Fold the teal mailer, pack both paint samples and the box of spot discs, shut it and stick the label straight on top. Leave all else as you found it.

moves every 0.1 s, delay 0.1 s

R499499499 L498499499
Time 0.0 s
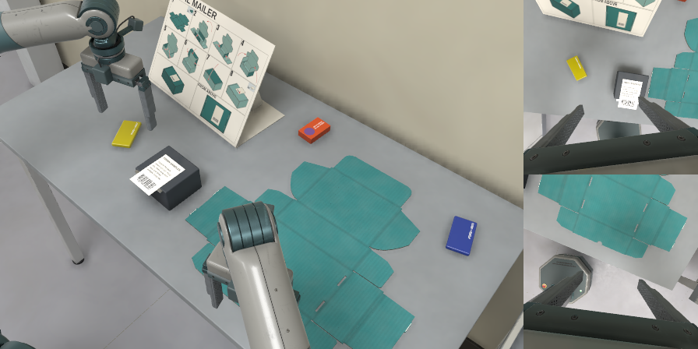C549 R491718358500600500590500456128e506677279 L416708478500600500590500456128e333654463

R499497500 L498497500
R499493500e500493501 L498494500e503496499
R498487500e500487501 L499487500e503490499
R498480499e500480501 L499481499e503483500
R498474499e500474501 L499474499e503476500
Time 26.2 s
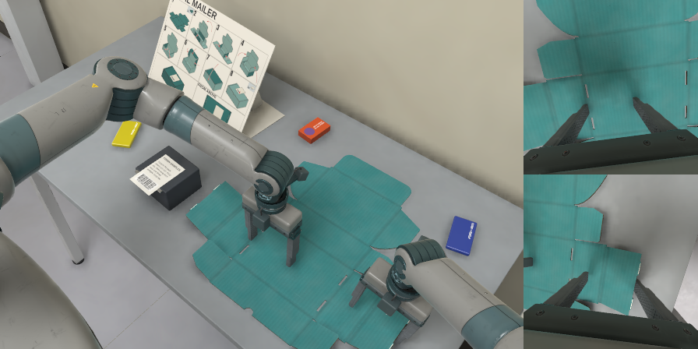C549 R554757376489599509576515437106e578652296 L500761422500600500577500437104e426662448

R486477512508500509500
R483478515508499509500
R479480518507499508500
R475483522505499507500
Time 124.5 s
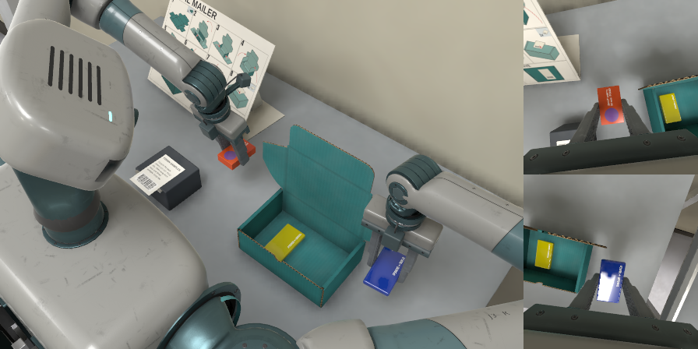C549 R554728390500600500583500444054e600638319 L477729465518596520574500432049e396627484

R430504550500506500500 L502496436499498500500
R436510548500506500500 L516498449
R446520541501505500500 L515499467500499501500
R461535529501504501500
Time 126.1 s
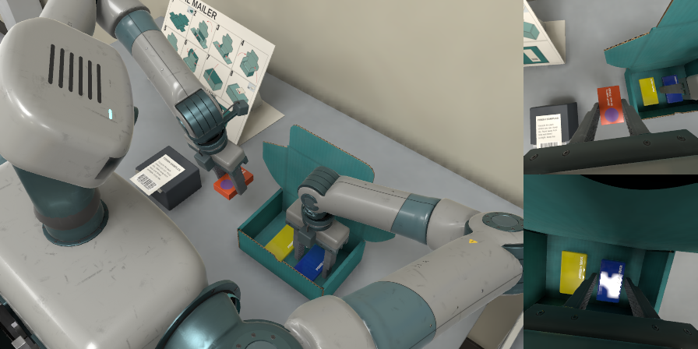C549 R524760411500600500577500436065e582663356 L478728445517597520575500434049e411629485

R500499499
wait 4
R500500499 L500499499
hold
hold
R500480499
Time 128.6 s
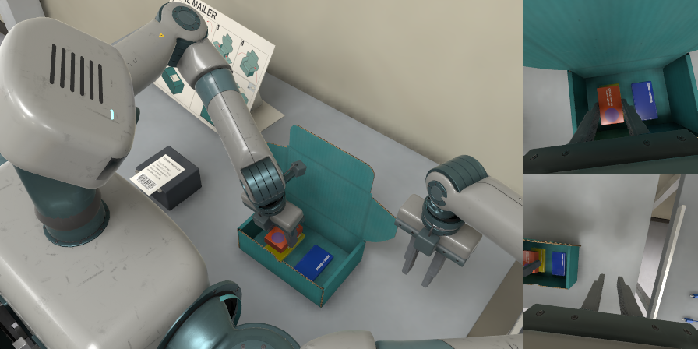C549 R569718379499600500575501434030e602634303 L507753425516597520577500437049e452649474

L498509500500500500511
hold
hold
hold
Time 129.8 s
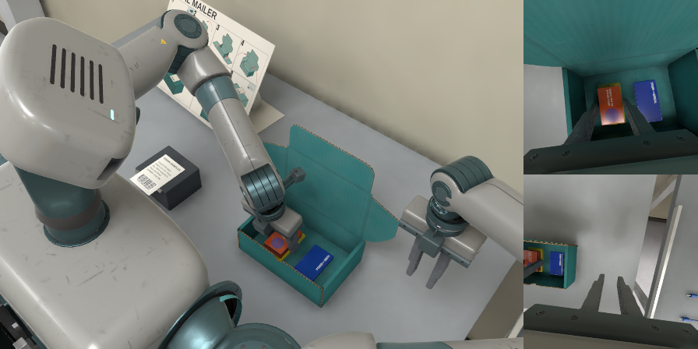C549 R570718379500600500575500434030e602633302 L506756425516597520577500437060e452653473

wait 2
R495491519502508500500 L498478500
R492483539503517501497 L498455501e496467506
R488474560504525501500 L496434504500502499500e489449510
R486470570505528502497 L491429510499505500500
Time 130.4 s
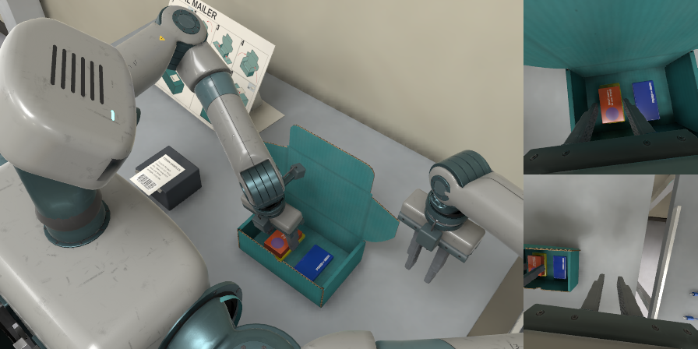C549 R569716383499600501571501429027e602633305 L506751425516597520577500437060e451649474

R485468574506530502500 L479444527497514500500
R485468575506531503496 L466464544496523501497e421457527
R486467575506531504500 L456482558495530500500e398467527
R485467575506531504497e482486555 L452489563495533499500
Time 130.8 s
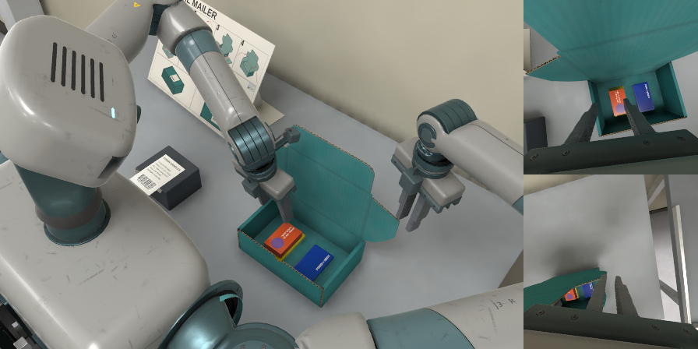C549 R565707406498600507544507410020e599629324 L501732432518597516569499427056e438632480

R486469571506529504500 L455491562496533498500
R487471567505528504497 L460491560497532497496e411479502
R489473562505526505500 L472488556498530496500e430481497
R491474558505524505500 L487483555498528496500e451485495
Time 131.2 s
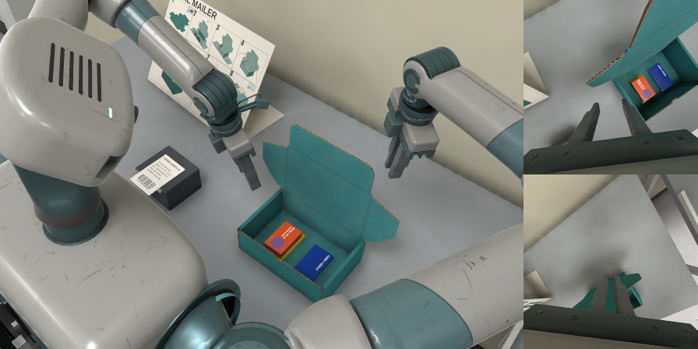C549 R560697430497599513511513401014e592624341 L486729452524597503538494408053e404624484

R491475556505523505496 L501479553498528495497e464503497
R491474560505525505500 L521473550499530494500e484516500
R489471566505527506500 L539468546499533493500e507521504
R487470572505529507500 L554464542499535491500e530516505
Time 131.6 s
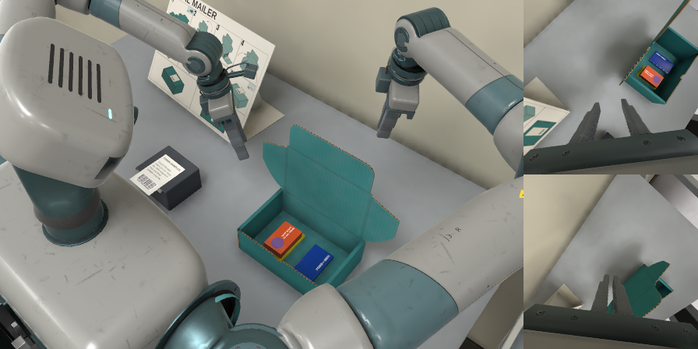C549 R557688449495598518483517403010e584621355 L484723470528596492507490401050e388623483

R488470574505530508497 L563461538499535489495e545512505
R488483570505530509500 L567461535499535488500e553513503
R490495563505528508495 L567460533500534486495e562515502
R492503544504521506500 L564462531500533486500e564516498
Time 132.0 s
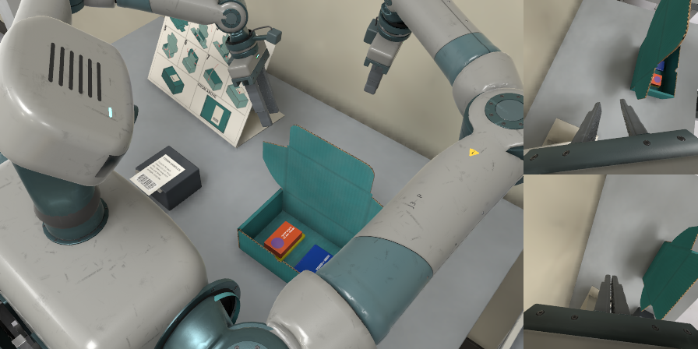C549 R553681470493597523455518413004e570619372 L500713483532593480472489405045e400627485

L558466528501529486500e566515496
R499501507 L541476519501521489500e550511495
L523486509e529506496
Le513503498
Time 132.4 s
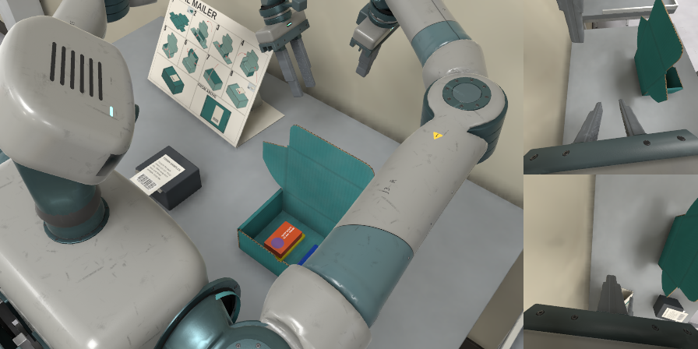C549 R550681485493596528435516426000e562621380 L522701495536587466437496423040e419631484

hold
hold
hold
hold
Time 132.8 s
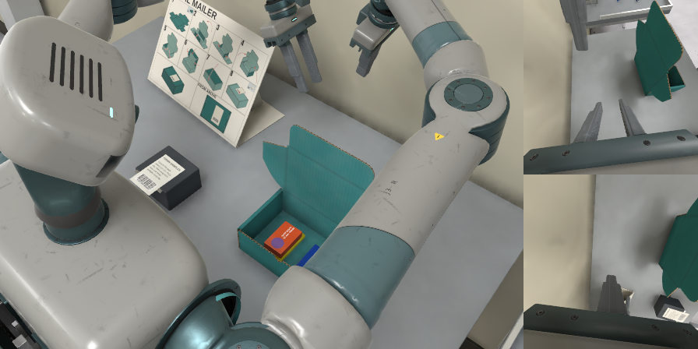C549 R550681485493596528435517426000e562621380 L524700496537586465434498425040e421631484

hold
R501499496 L501498497
R502499496 L501498497
R502499496 L501499497
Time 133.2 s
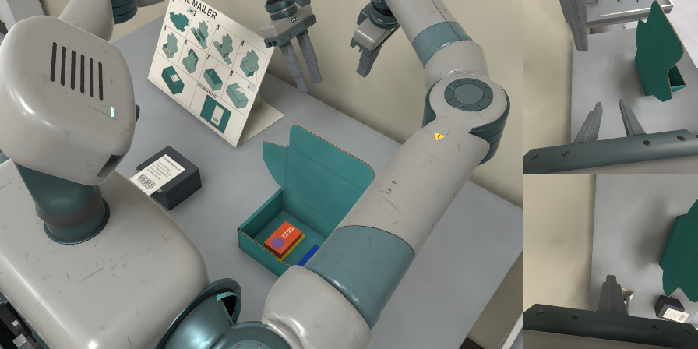C549 R550681485493596528435517426000e563621380 L524700496537586466434498425040e421631484

L501499497
hold
hold
hold
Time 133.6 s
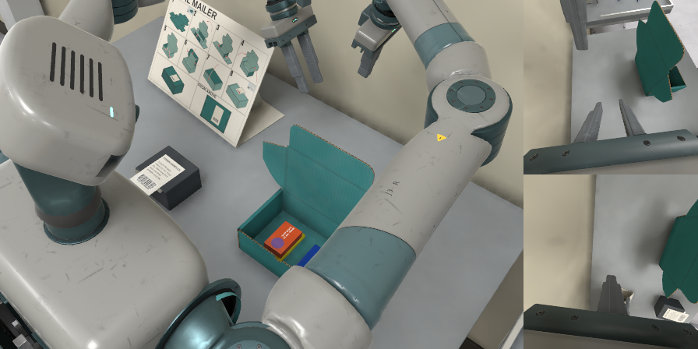C549 R551681484493596528435517426000e563621380 L524700495537586466434498425040e421631484

B499500500
B491500501
B477499502
B461498504
B449498505
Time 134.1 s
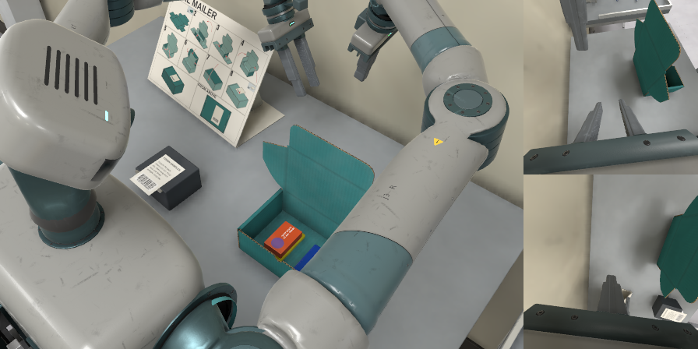C549 R547682482492596528435516426000e561621377 L521701492536586465434497425040e418631481

B442498506
B441498506
B444498506
B453498505
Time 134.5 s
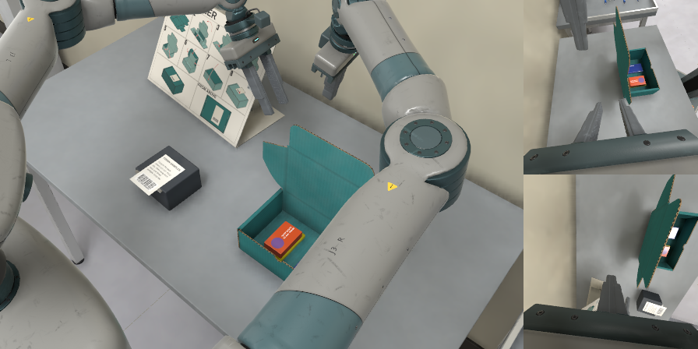C549 R530680465493596529437518425000e546620361 L503699475538586467436499424040e401631463

B465499504
B481499502
hold
hold
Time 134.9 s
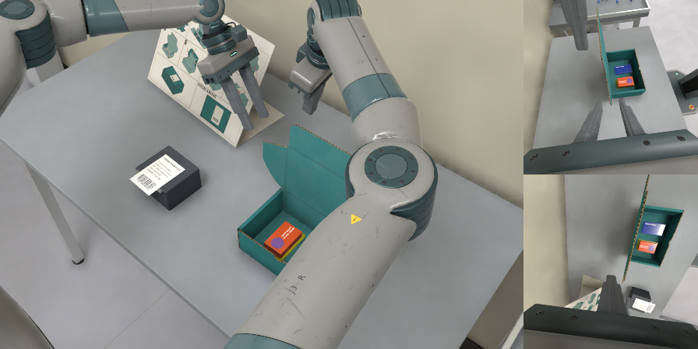C549 R519680454492596528437517424000e535621351 L492699464538586467436499423040e391632450

hold
hold
hold
hold
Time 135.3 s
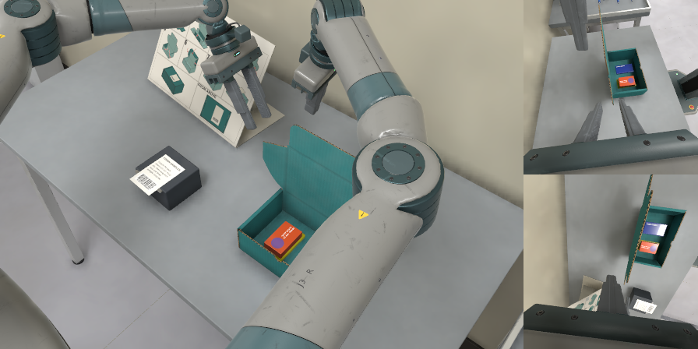C549 R520681455492596528437517424000e535621351 L493700465538586467436498423040e391631450

hold
hold
hold
hold
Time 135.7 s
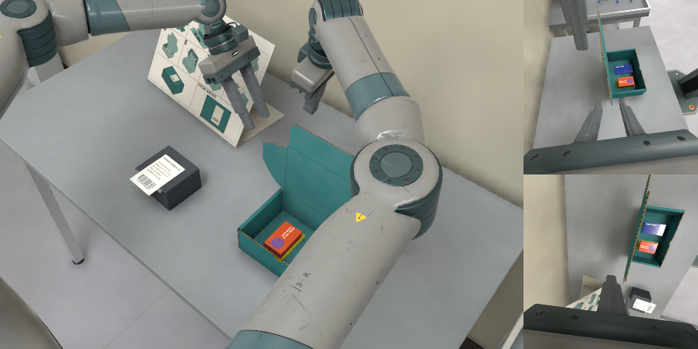C549 R520681455492596528437517424000e535621351 L493700465538586467436498423040e390631450

hold
hold
R498510496 L507516491500500501500
R496522495 L514534485499500501489
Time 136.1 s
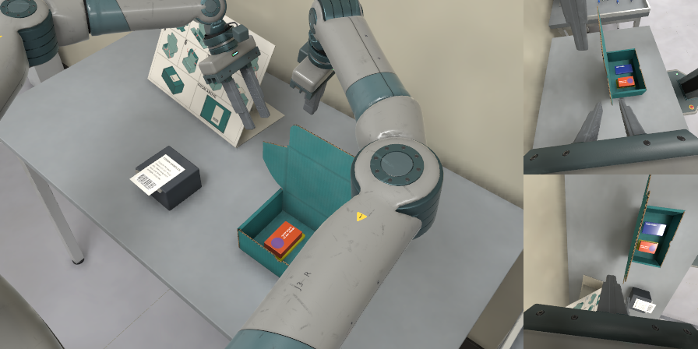C549 R520681455492596528437517424000e535621351 L493700465538586467436498423040e390631450

R494532493 L519547480
R495532493 L519545481500500501482e523525496
R496522494 L513530486e515515496
R497511495 L506514491501500500478e512508498
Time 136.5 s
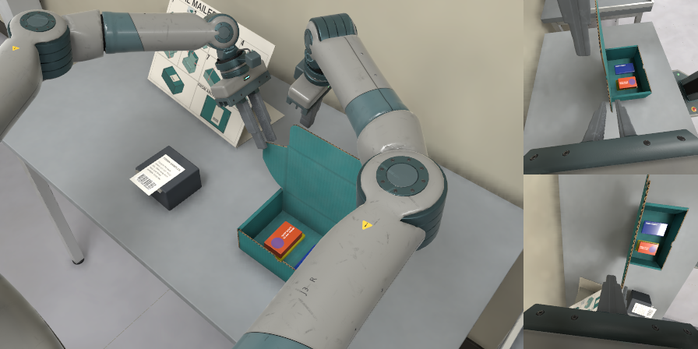C549 R518691454492596528437517424000e537625350 L499714460536587466436496423022e395638450

R498502497501500500500 Le507504499
hold
hold
R499499497
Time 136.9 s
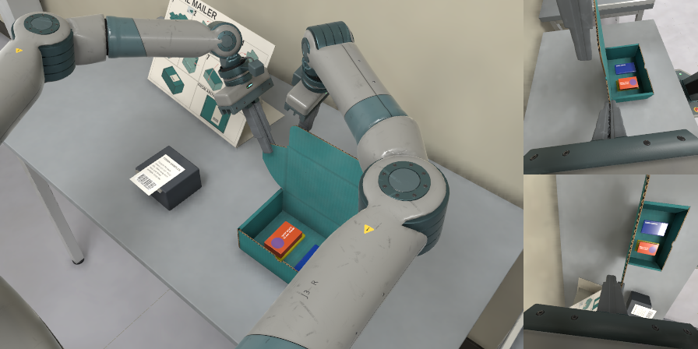C549 R518692453492595529437518424000e538627349 L499715459537587467436497423002e397639450

R491497488
R482495477
R475499469e515492485
R474506466
